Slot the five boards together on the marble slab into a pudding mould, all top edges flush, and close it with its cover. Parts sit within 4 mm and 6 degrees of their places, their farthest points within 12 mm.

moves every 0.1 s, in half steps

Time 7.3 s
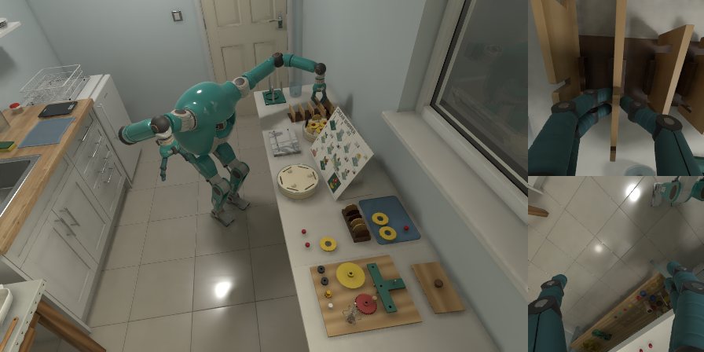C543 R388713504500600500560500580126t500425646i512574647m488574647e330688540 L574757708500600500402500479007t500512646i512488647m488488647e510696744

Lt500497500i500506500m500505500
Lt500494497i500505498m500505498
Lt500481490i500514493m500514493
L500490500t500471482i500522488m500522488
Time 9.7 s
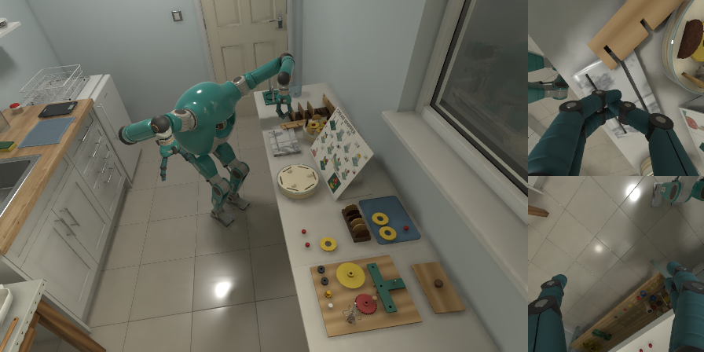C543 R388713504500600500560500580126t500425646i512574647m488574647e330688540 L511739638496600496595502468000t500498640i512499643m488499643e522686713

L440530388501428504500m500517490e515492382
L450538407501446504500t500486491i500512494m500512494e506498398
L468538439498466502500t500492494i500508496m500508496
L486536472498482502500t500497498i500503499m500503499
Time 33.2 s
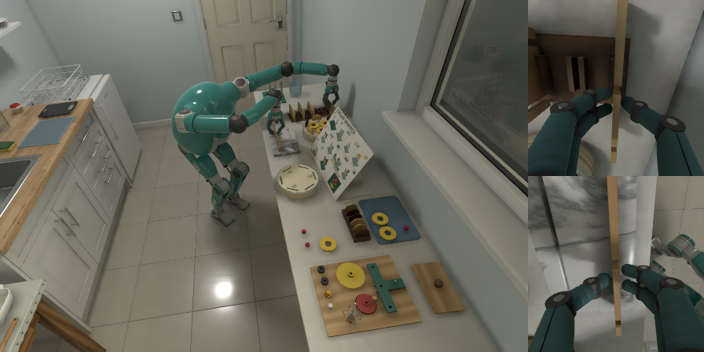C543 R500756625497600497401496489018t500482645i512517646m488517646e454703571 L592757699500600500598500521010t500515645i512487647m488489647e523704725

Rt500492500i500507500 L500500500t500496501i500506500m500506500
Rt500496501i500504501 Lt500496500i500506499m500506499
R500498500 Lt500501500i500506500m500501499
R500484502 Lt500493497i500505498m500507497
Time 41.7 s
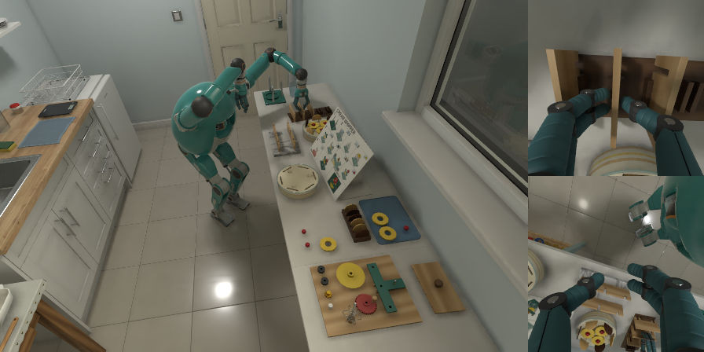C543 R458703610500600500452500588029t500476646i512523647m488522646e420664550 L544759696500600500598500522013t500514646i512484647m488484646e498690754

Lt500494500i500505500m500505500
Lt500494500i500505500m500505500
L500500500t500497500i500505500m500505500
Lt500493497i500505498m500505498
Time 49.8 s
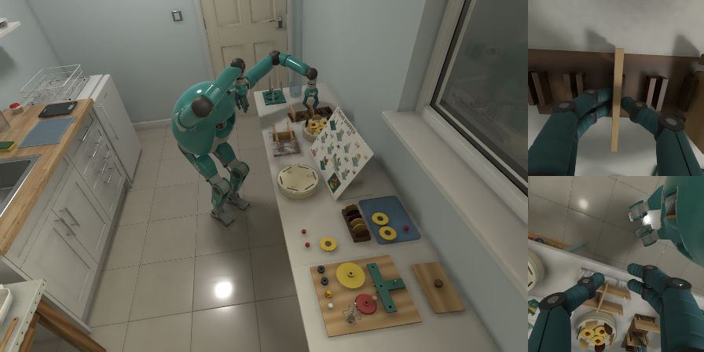C543 R458703610500600500452500588029t500476646i512523647m488522646e420664550 L560760699500600500402500479009t500514645i512489647m488487646e505694748

Lt500496500i500505500m500505500
L500500500t500501500i500500499m500505500
Li500500499m500502500
L500498500t500488495i500510496m500508497
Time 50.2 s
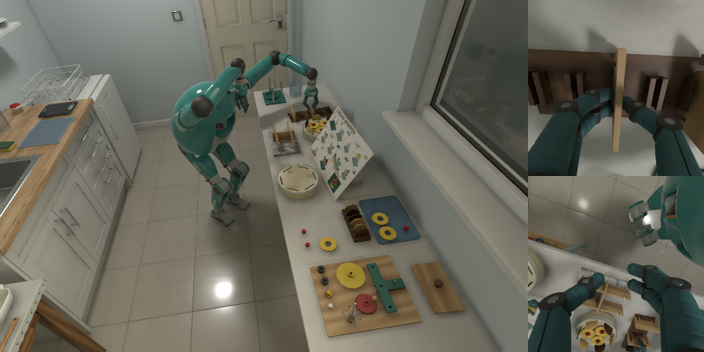C543 R458703610500600500452500588029t500476646i512523647m488522646e420664550 L560760699500600500402500479006t500514646i512490647m488490647e505694748

L500482500t500475487i500520491m500516492
L500458498500496500500t500468481i500526487m500523487
L492430490502484500500t500470481i500525486m500523487
L478410476502470500500i500525486
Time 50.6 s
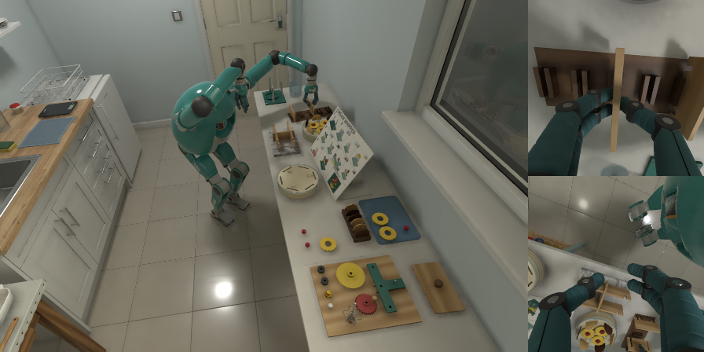C543 R458703610500600500452500588029t500476646i512523647m488522646e420664550 L559751698500600500403500474002t500510644i512492646m488491646e505693748

L454410449502452500500i500526486
L430424425502436500500t500472482
L422450415502428500500
L419470412502424500500
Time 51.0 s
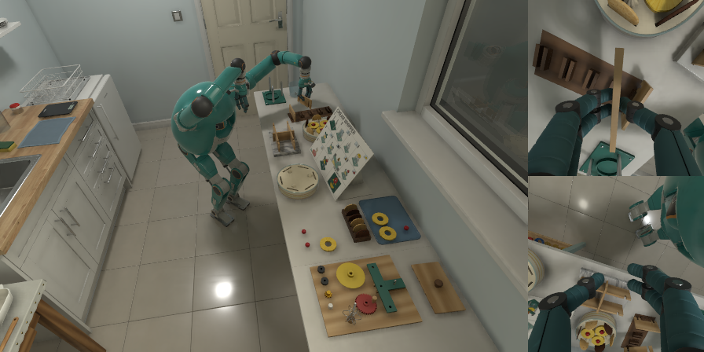C543 R458703610500600500452500588029t500476646i512523647m488522646e420664550 L546735684500600502424502436001t500510644i512492646m488491646e508693745

L419486412504424499500
L418496410504424499500e543510443
L416500408502424498500e539494434
L409502405502426498500e538488422
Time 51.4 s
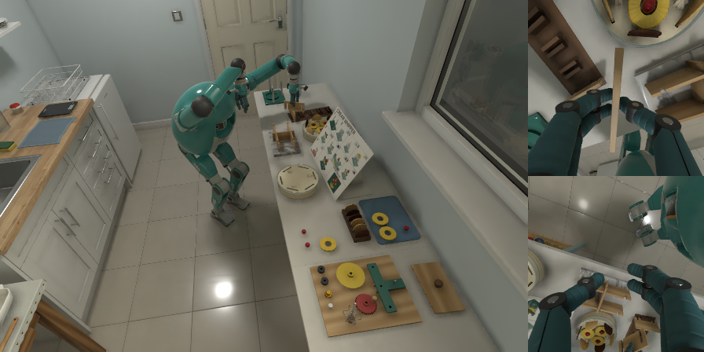C543 R458703610500600500452500588029t500476646i512523647m488522646e420664550 L530734667500600505463505407001t500510644i512492646m488491646e518695732

L409508405502432498500e539494409
L420516415502446500500e533500411
L436520432500462500500
L463524461500478500500
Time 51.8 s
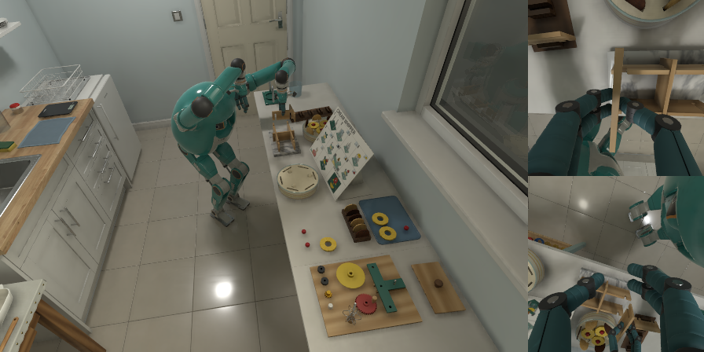C543 R458703610500600500452500588029t500476646i512523647m488522646e420664550 L512736648500600507507507400001t500510644i512492646m488491646e525694713

L484524483
L495516497
L500506500498498500500
hold
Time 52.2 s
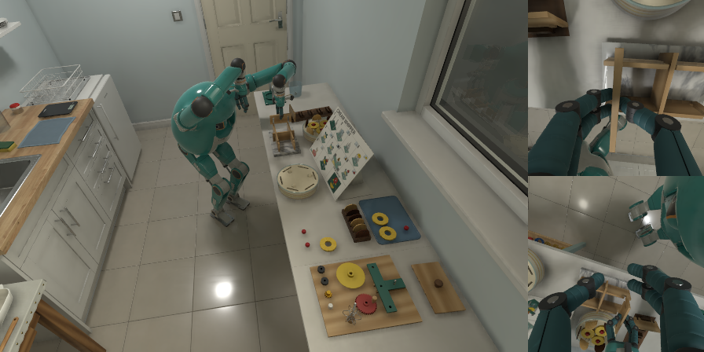C543 R458703610500600500452500588029t500476646i512523647m488522646e420664550 L508740644499600507514507401001t500510644i512492646m488491646e526695711

hold
L500504500
L498510502500498500500
L498512502
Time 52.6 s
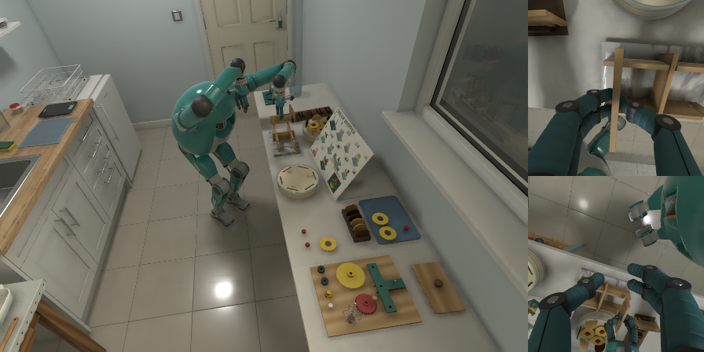C543 R458703610500600500452500588029t500476646i512523647m488522646e420664550 L508741644499600506515506401001t500510644i512492646m488491646e526696711

L500514500
L500518500t500473483i500527485m500524486
L500522500
L500528500
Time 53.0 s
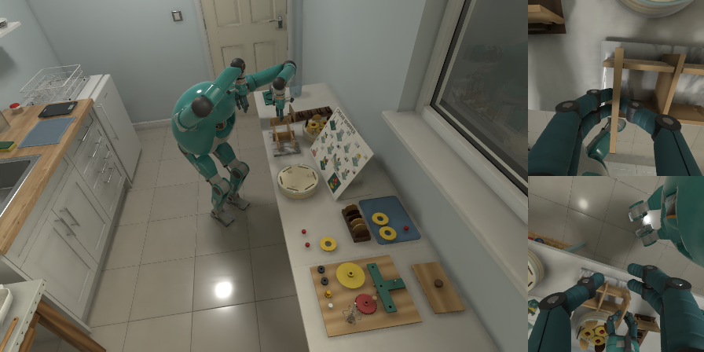C543 R458703610500600500452500588029t500476646i512523647m488522646e420664550 L508744644499600506515506401001t500510644i512492646m488491646e526697712

L500538500
L500542500
L500542500
L500540500
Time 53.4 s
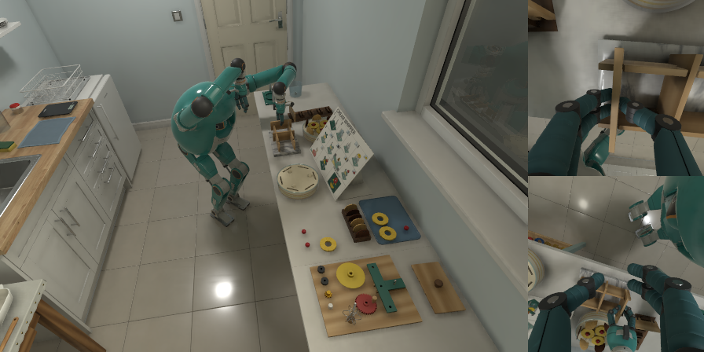C543 R458703610500600500452500588029t500476646i512523647m488522646e420664550 L508751644500600506515506401001t500510644i512492646m488491646e526700712

L498536498
L496530499
L498522500
L498514500500500500500
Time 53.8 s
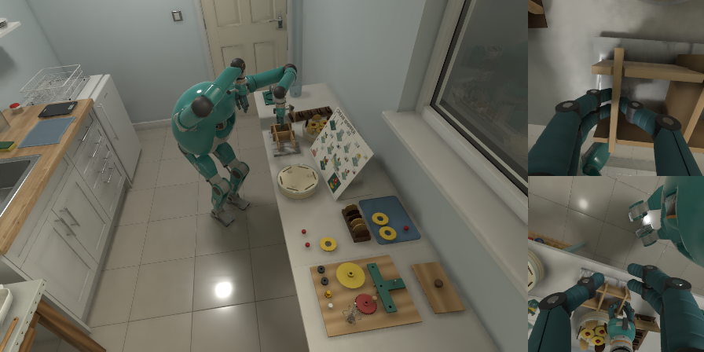C543 R458703610500600500452500588029t500476646i512523647m488522646e420664550 L508757644500600506515506401001t500509644i512491646m488491646e527702712

hold
hold
L498508500t500480489i500521489m500519490
L498504500t500493497i500508497m500507497
L498500500t500501500i500499500m500499500e498490500
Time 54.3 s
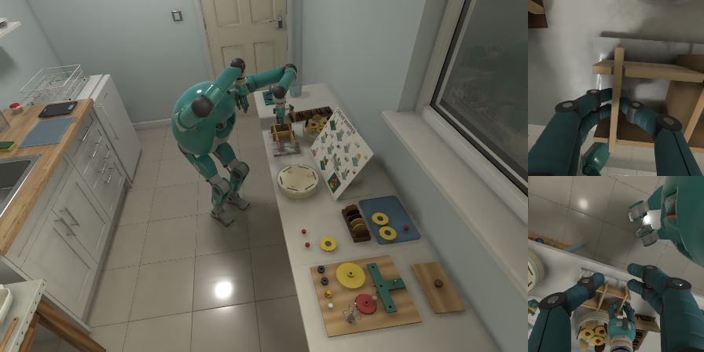C543 R458703610500600500452500588029t500476646i512523647m488522646e420664550 L508757644500600506515506401002t500510644i512491646m488491646e527702712

L498494500t500502500i500498500m500498500e498490500
L498476500t500502500i500497500m500497500
L501458504500504500500t500503500i500496500m500496500
L511452520500516500500t500511501i500488500m500489500
